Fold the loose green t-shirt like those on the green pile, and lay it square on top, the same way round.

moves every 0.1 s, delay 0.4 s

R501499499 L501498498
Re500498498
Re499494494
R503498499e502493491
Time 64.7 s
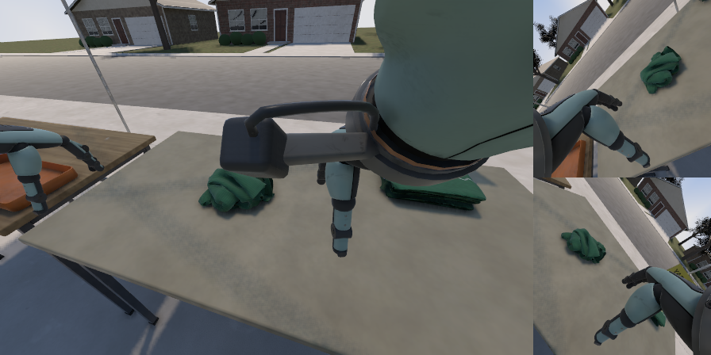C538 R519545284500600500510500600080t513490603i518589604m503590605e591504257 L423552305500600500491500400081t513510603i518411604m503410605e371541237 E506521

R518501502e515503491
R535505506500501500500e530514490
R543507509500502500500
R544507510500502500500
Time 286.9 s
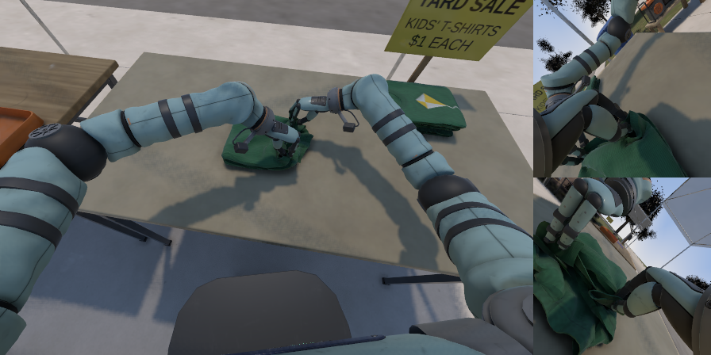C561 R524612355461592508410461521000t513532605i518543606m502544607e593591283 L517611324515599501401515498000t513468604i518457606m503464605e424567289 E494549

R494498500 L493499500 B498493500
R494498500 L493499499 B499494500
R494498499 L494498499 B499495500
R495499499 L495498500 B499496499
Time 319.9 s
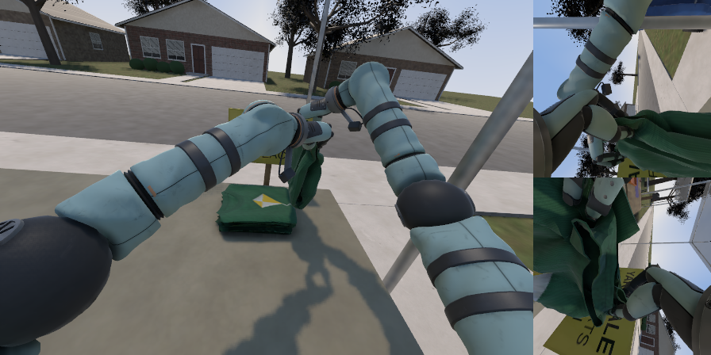C530 R534544394501578563400495507003t512525606i517540605m507542607e571547307 L536545360521562575413548485003t510473605i518458605m502456607e461545270 E481513

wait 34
R500500497 L500500496
R501503496 L500503495500501500500
R501504495 L500505495
R501505495 L500505495499500499500
R501506495499500501500 L500506494
R500506495 L500507493e496503501
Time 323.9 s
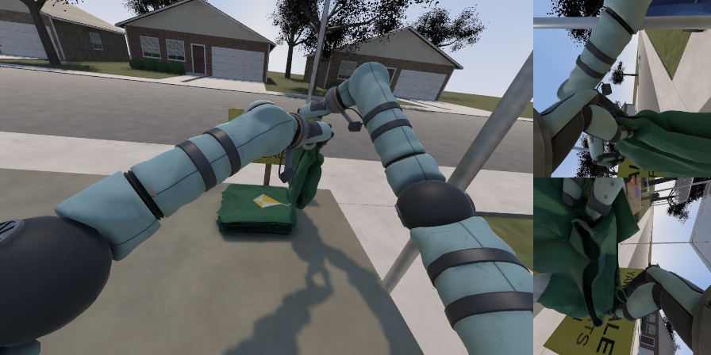C530 R534544394501578563400496507003t512525606i517540605m507542607e572547307 L536545360521562575413548485003t510473605i518458605m502456607e461546270 E481513

R499507495 L498507494500501500500e495503501
R499507495 L498507494499501500500
R497507496500499499500 L496507495
R495506496 L494506495
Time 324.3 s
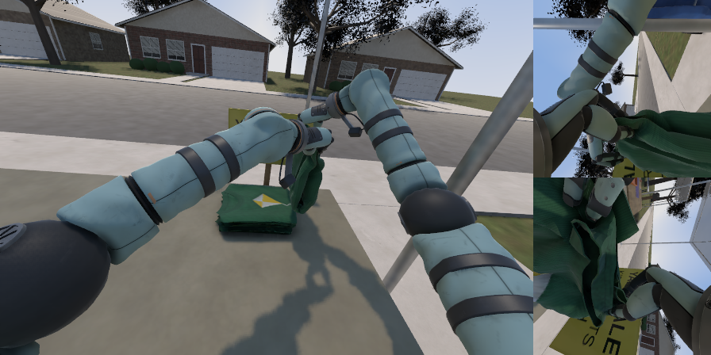C530 R535547393501578563400495507003t512525606i517540605m507542607e575551307 L537548359522563575414548485003t510473605i518458605m502456607e459547270 E481513

R492506496500500499500 L492506495
R490505497 L490505495499501500500
R488504497500500499500 L488504496
R486503497 L487504497
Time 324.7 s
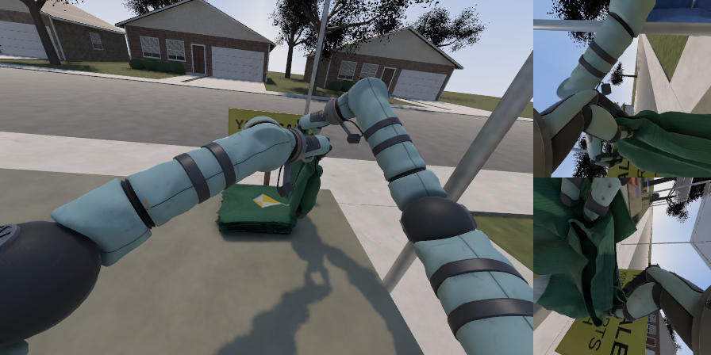C530 R534551392501578562400495507003t512525606i517540605m507542607e577554306 L536552358522564574413548485003t510473605i518458605m502456607e456548271 E481513

R485504498500500499500 L485503498
R485504499500500498500 L485503497499500499500
R486503498 L485504497
R486504498500500499500 L486504497499501500500
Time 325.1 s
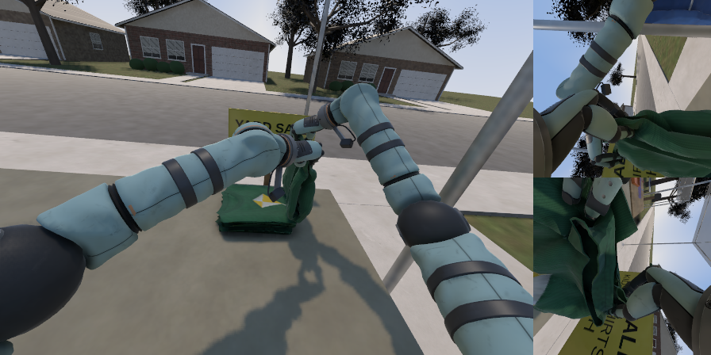C530 R531554392502578562400497507003t512525606i517540605m507542607e576556307 L532555357523564573413548485003t510473605i518458605m502456607e451550271 E481513

R487504498500500499500 L487504497
R488504497500500498500 L488505497
R489505497 L489505497
R490505498500500499500 L490505497499501500500
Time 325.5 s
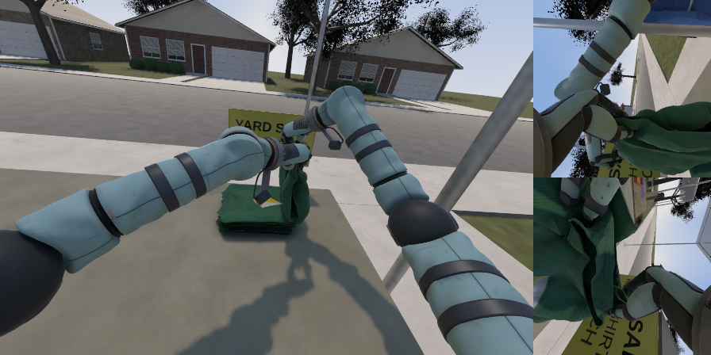C530 R524557392503578562400498507003t512525606i517540605m507542607e572557307 L526558358523565572414548485003t510473605i518458605m502456607e445553271 E481513

R490505498 L491504497
R491504498500500499500 L491504497
R492504497 L492504497
R493504497500500499500 L493504497
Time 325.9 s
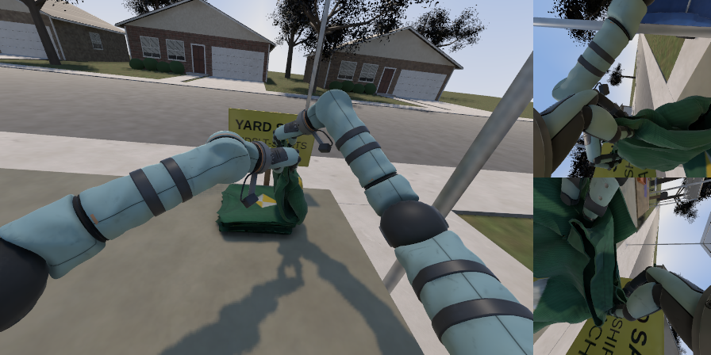C530 R519560392505578562400501507003t512525606i517540605m507542607e569558308 L521561357524565572413548485003t510473605i518458605m502456607e441555271 E481513

R494503497 L494503497499500499500
R495502498500500499500 L495503497
R495502498 L495502497
R496502497500500499500 L495501498
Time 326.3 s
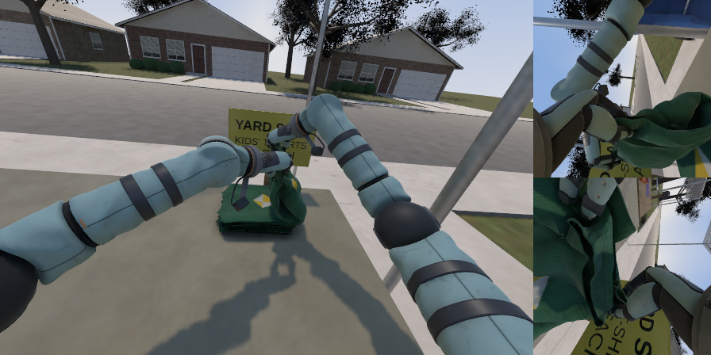C530 R515563391506579562400502507003t512525606i517540605m507542607e567559308 L517564357524566571413548485003t510473605i518458605m502456607e438558271 E481513

hold
R499498498
L500498497
hold
